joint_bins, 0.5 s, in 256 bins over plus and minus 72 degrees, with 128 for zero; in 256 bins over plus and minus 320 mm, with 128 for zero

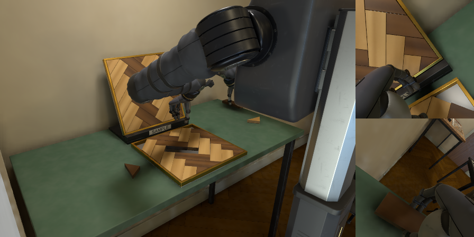R joints 44 40 -43 51 19 -83 100, 570 -550 835, 0 0 -100, -7 -100 0, 39, tips 15 19 124, 23 74 125, 6 74 125, -10 40 60, -21 40 54. L joints 61 4 -92 83 25 -77 86, 527 -92 875, 0 0 -100, -100 4 0, 44, tips 15 -17 124, 24 -76 125, 7 -77 125, -10 -40 66, -22 -39 59. Torso joints 780. Base. Camera -254 657 1339, 67 -63 -39, -68 -73 1

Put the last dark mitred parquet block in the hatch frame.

111 148 127 182 134 128 113 65 128 129 128 128 128 128 128 128 128 128 128 127 128 128 127 134 138 122 132 140 159 94 118 128 128 128 128 128 128 128 128 128 128 128 128 128 128 128 128 128 128 128
